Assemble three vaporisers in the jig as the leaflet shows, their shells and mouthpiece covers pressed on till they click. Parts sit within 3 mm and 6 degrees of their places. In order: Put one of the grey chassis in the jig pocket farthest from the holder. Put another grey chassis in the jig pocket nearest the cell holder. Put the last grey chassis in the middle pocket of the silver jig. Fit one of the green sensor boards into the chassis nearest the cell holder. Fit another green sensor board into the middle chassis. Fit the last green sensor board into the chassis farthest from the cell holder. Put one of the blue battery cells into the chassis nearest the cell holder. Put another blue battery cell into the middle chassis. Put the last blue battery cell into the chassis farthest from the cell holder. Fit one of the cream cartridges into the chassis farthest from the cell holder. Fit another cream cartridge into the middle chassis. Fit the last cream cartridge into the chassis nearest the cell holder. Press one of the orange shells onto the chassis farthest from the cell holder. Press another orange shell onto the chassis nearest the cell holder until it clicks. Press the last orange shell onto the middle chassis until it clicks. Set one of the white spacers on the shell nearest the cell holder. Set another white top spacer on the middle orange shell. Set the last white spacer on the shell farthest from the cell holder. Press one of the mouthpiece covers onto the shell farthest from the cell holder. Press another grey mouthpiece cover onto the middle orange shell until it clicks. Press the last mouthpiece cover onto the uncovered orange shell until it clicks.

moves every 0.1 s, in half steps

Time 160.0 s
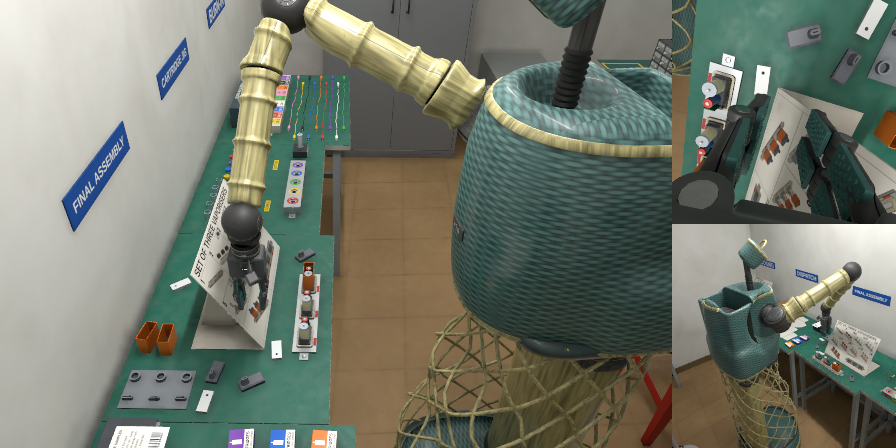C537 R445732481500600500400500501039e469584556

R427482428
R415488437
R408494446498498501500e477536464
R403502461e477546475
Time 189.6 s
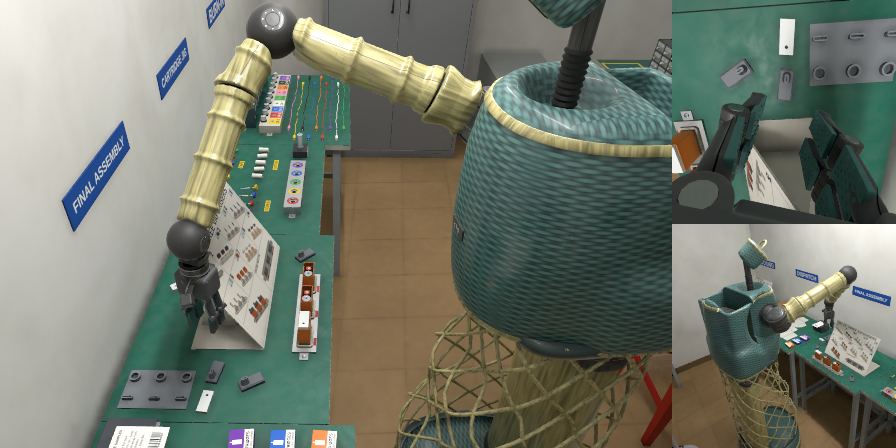C537 R418731465501600500407501537046e462593543

R393500512501516502500e488536496
R395510528501518502500e487544501
R402518547499518503500e490544513
R413526562499518503500e491548521
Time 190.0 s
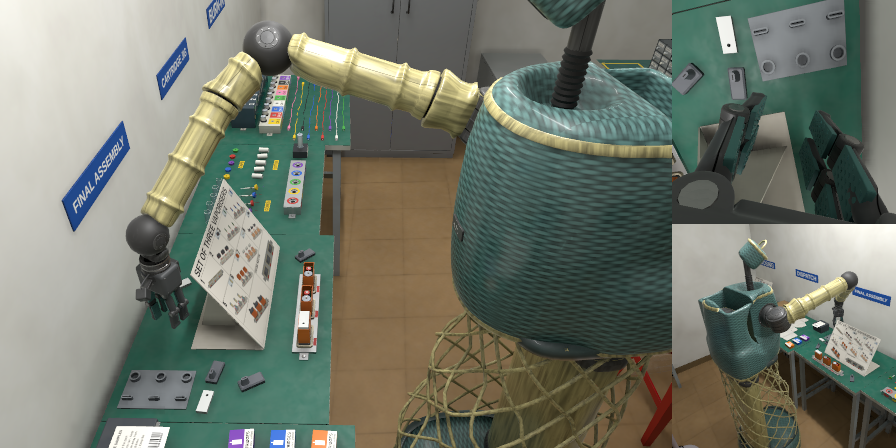C537 R398733470501600500412501548046e459603543

R427532576501518502500e495542526
R441538585501518502500e497540531
R454542591501516502500e503536540
R463542598501518502500e504534543
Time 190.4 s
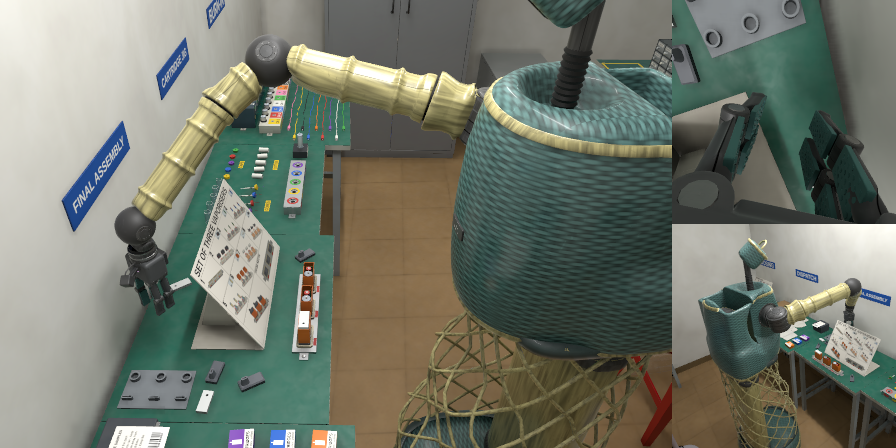C537 R384741488501600500419501559046e458612550

R473542601501518502500e507530546
R480542602501518502500e510526548
R490544601501518502500e511528549
R492542600501516502500e513526549
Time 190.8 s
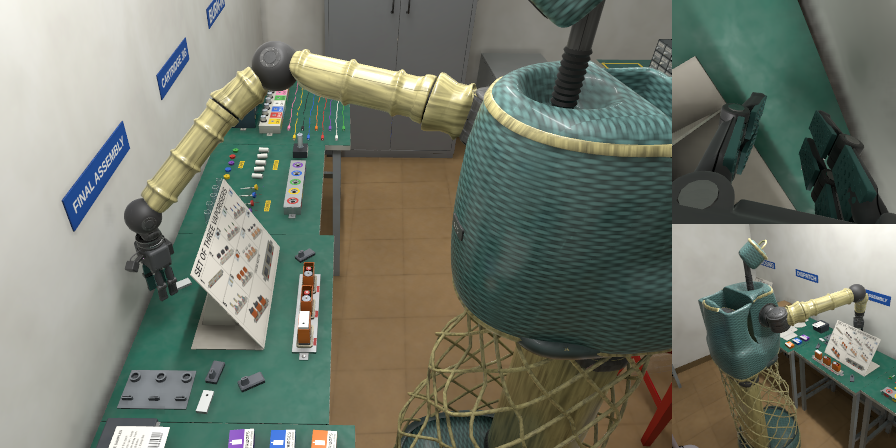C537 R379752513500600500429500571046e460619561

R496542598500516500500e514528548
R500542592500516500500e513530544
R502538583501516502500e513522538
R504536571501514502500e510522531
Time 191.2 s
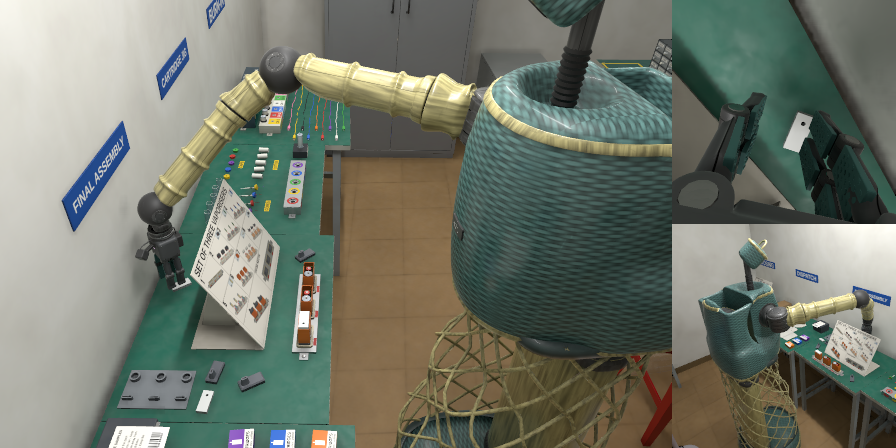C537 R379760531500600499437500578046e463625570

R505534556502510499500e509524522
R504532543502506499500
R502530527500504500500
R503526512
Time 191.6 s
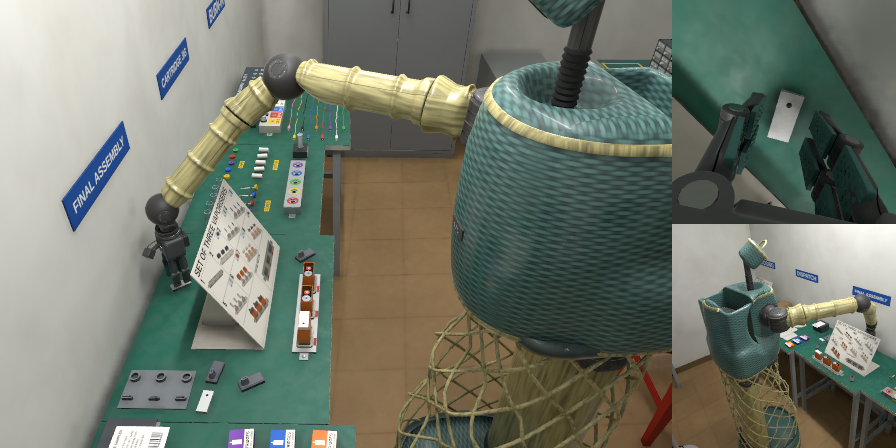C537 R380767541500600500441500581046e464631574

R501516504
hold
hold
hold
hold
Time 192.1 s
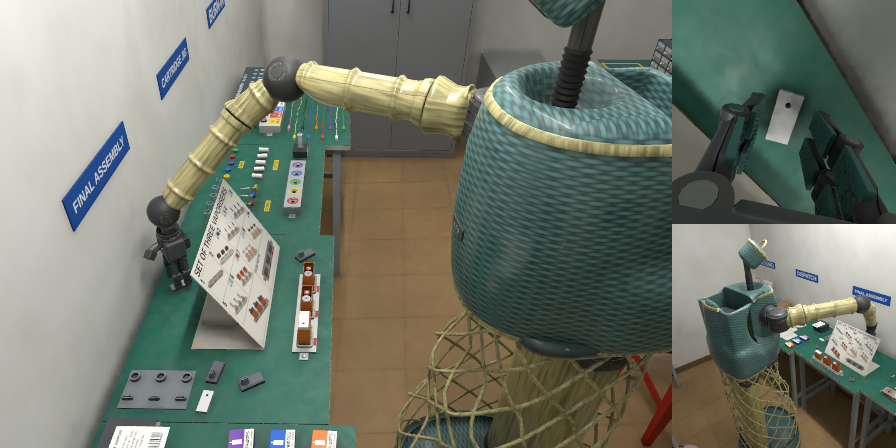C537 R380769542500600500442500581046e464632574

R499516498
R499528498
R501526497
R499512498
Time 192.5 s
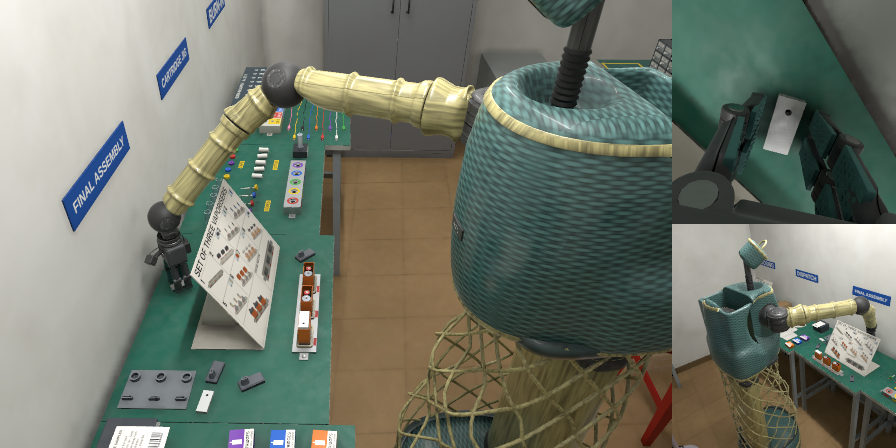C537 R380774542500600500442500581046e463635572

hold
hold
R501498497501500502474
hold
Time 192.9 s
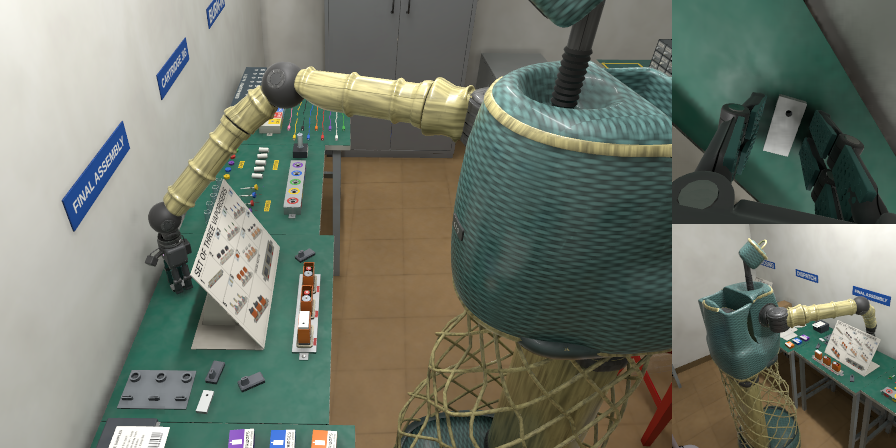C537 R380774542500600500442500581042e463636572

hold
hold
hold
R500500500
R500496500500500500492
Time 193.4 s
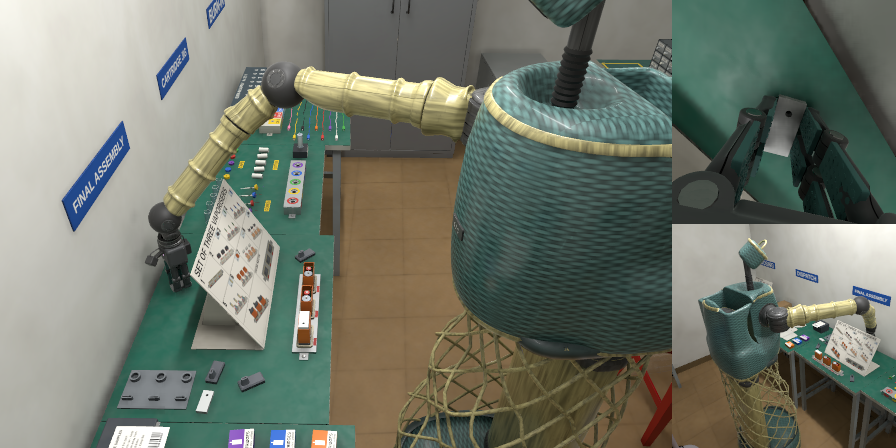C537 R380774542500600500442500581025e463636572

R503476497500496500500
R504452494500494500500
R505426491500490500500e509448518
R508410488499486498500e517440526
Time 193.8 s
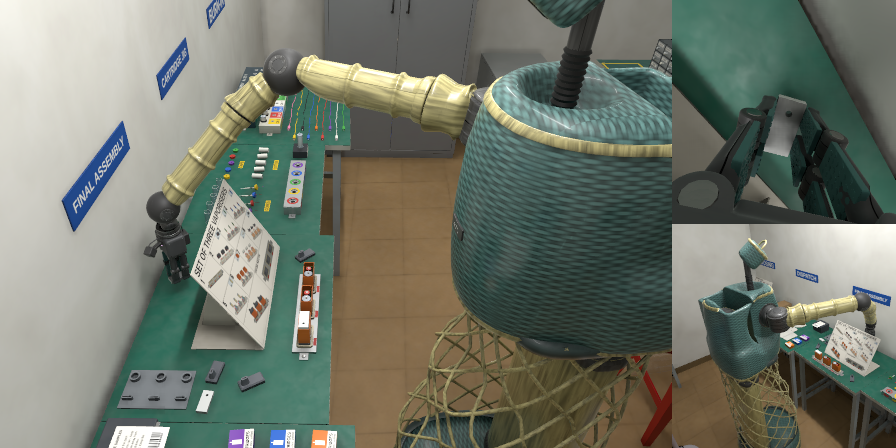C537 R381763541499600500437499577025e465628574

R512398487499484498500e519432527
R514392486502484499500e523426525
R518390485502482499500
R521390483499482498500
